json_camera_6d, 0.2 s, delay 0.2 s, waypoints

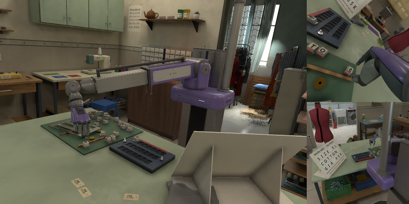R -322 156 997, -8 96 27, 60 26 -76, 13, tips 15 25 122, 15 70 123, 7 36 87, -8 31 78, -18 33 70. Base. Camera 518, 8 -96 -27
{"arm": {"position": [-0.322, 0.156, 0.997], "rotation": [0.796, -0.102, 0.597, 0.600, 0.263, -0.755], "gripper": 0.013, "thumb": [0.015, 0.025, 0.122], "index": [0.015, 0.070, 0.123], "middle": [0.007, 0.036, 0.087], "ring": [-0.008, 0.031, 0.078], "little": [-0.018, 0.033, 0.070]}, "base": [0.000, 0.000, 0.000]}

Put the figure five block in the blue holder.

{"arm": {"position": [-0.319, 0.187, 1.007], "rotation": [0.791, -0.105, 0.603, 0.607, 0.266, -0.749], "gripper": 0.013, "thumb": [0.015, 0.025, 0.122], "index": [0.015, 0.070, 0.123], "middle": [0.007, 0.035, 0.086], "ring": [-0.008, 0.031, 0.078], "little": [-0.018, 0.033, 0.070]}, "base": [0.000, 0.000, 0.000]}
